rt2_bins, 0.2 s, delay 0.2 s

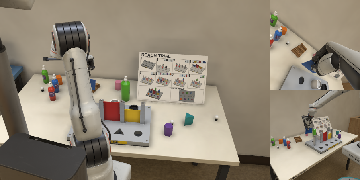R 621 313 974, 12 -18 -98, 99 7 10, 0, tips 21 54 176, 33 72 178, 7 74 177, -14 61 80, -31 59 72. Base. Camera -490 -313 1736, 80 24 -56, 30 -95 2

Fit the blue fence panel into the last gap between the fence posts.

0 101 108 143 135 129 140 254 128 128 128 128 128 128 128 128 128 128 128 128 128 128 128 128 128 128
